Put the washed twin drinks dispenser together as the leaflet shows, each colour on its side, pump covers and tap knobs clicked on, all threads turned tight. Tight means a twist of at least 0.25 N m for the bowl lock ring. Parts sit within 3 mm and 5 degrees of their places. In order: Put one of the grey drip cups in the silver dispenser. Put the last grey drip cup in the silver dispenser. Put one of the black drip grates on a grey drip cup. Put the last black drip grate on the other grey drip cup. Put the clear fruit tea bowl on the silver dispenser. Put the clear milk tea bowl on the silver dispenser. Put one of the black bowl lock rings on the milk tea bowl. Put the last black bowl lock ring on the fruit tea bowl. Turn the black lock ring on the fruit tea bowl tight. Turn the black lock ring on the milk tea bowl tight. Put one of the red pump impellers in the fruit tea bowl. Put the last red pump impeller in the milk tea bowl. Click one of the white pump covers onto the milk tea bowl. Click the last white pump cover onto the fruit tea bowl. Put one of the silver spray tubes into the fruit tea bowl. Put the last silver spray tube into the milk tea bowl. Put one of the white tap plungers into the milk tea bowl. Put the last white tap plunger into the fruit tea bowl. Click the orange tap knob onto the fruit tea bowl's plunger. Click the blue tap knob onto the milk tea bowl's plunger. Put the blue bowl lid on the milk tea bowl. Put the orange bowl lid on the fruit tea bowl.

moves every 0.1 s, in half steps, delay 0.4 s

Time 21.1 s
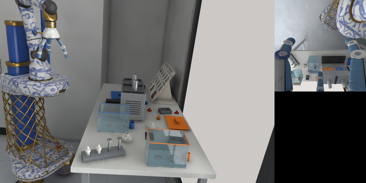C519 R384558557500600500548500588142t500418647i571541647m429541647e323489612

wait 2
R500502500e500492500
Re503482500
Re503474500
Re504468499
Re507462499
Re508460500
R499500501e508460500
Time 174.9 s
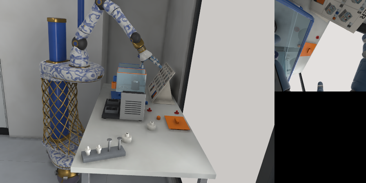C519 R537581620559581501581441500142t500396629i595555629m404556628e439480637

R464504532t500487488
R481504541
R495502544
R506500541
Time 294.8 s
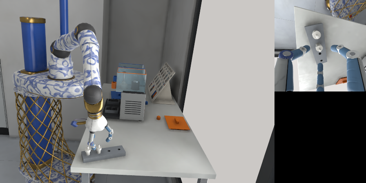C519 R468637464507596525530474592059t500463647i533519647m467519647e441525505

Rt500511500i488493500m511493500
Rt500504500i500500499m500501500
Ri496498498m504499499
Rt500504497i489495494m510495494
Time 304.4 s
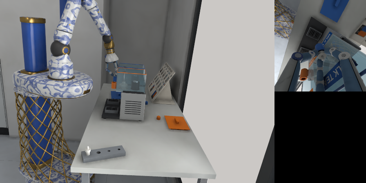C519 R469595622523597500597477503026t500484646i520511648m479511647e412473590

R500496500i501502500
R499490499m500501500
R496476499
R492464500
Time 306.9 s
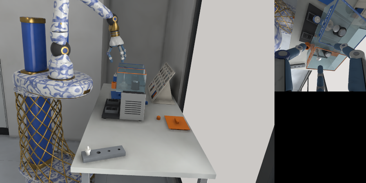C519 R481564595523597498597477492086t500449647i544525647m456526647e398468569

R509524380499494499500
R498536383499496499500
R488544389499496499500
R478552394
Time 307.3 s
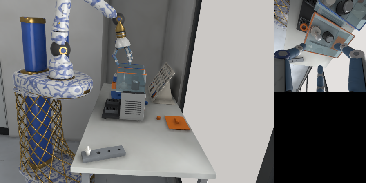C519 R489564571523597499597477495087t500449647i544525647m456526647e402468569

R469558396e542508501
R464560399e550512497
R462560400497498500500e555514485
R461560399e558518471
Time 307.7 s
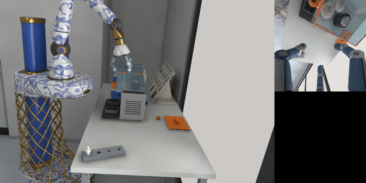C519 R487574546524597500597476498087t500449647i544525647m456526647e408469568

R459562400499498499500e560524456
R461562402e558528444
R459560400e554534432
R458560402499498501500e547538424
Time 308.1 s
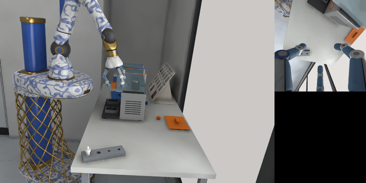C519 R480587524525597500597475499087t500449647i544525647m456526647e420472564

R458562402e540544417
R459560403499498499500e530548413
R461560402499496499500e523552411
R461558405e516558413
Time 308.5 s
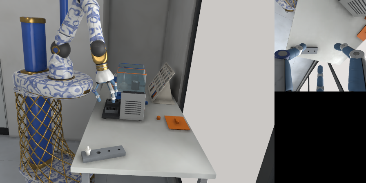C519 R471601502525597501597475500087t500449647i544525647m456526647e432480550

R461558405e509560417
R465552415499498499500
R470546426
R478534443
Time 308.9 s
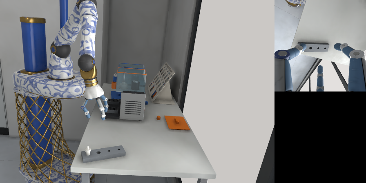C519 R463614480526597501597474502087t500449647i544525647m456526647e438491530

R487522463
R492512480
R496504490
hold
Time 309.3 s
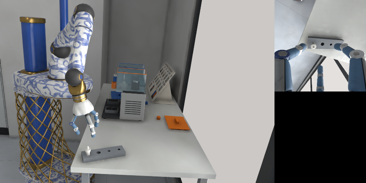C519 R456625464526597502596474503087t500449647i544525647m456526647e437503516

hold
hold
hold
hold
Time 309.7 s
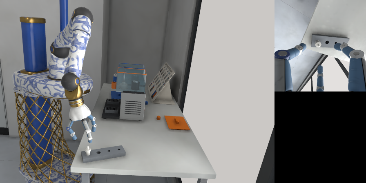C519 R455626461526596501596474503087t500449647i544525647m456526647e436505514

R501510501t500505500i495497500m505497500
R501526501500498500500t500511500i490495500m510494500
R500546500t500512500i489494500m510494500
R503562500t500512500i490494500m510494500e512544478
R501562501500500503500t500513500i490494500m510494500e513544479
R501550501t500513500i489494500m511494500e505534482
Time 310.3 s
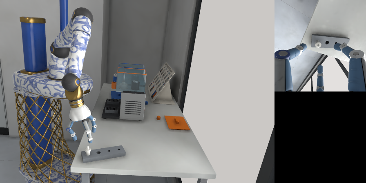C519 R455629461526597501596474503077t500454647i540523647m460523647e437506513

R499532501t500513500i489494500m511494500e500522486
R499518501t500513500i489494500m511494500e502514493
Rt500513500i489494500m511493500
Ri489494500m511493500
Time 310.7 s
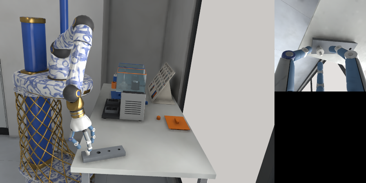C519 R456641461525597501597475504047t500470647i528516647m472516647e438515508

Rt500506499i496497499m503498499
R500500500t500504498i495497497m506497497
Rt500508495i488494493m513494493
Rt500513493i482490490m519490490
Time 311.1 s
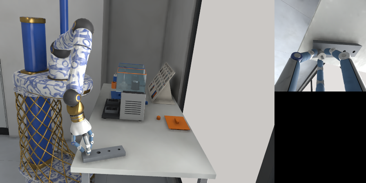C519 R456644461525597501597475503021t500485648i517510648m482510648e439517507

R500500500i482490489m519490489
Ri482491490
Rm518491490
hold
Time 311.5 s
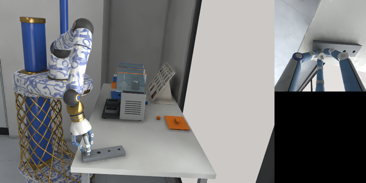C519 R456644461525597501597475503019t500486646i517509647m483509647e439517507

hold
R500496500
R500494500
R500486500
R501478499
R506468489
